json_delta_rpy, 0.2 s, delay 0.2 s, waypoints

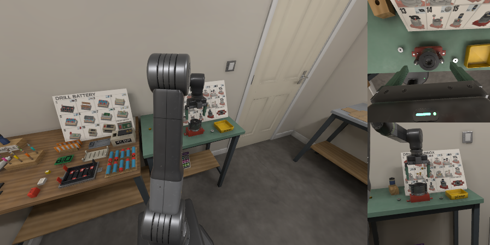R 535 -266 993, 0 0 -100, 10 -99 0, 110. Base. Camera -84 -23 1427, 78 -21 -59, -26 -97 0

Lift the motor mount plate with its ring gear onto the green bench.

{"arm": {"position": {"x": 0.7, "y": -0.1, "z": -36.1}, "rotation": {"roll": 0.0, "pitch": 0.0, "yaw": 0.9}}, "base": {"forward": -0.3, "left": 0.0, "turn_left": 0.0}}
